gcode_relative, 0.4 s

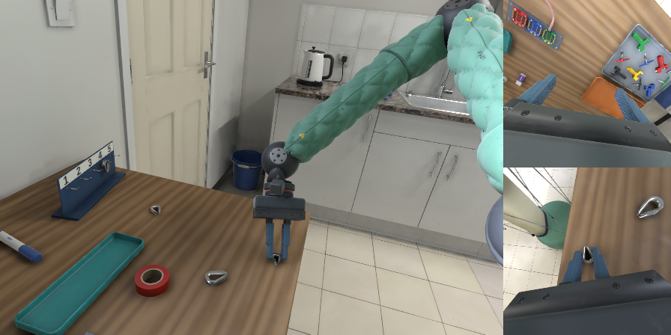R 339 -522 17, 1 62 -79, 100 -2 0, 20. L 734 -45 229, 0 0 -100, 0 100 0, 110. Camera 474 6 467, -10 -90 -42, -99 6 10

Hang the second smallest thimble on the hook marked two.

T1 G91 G1 X5.7 Y-1.8 Z26.6 A-2.0 B-3.8 C2.3 S14.3
